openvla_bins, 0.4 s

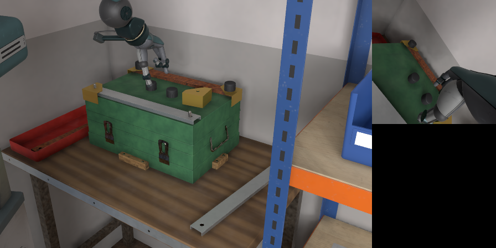R -77 -133 1128, 20 88 44, 48 -48 73, 49, tips 15 3 124, 15 90 126, 6 44 74. Base. Camera 634, -1 -89 -46

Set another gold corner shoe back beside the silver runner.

195 137 111 106 131 98 132 128 128 128 128 128 128 128 128 128 128 128 128
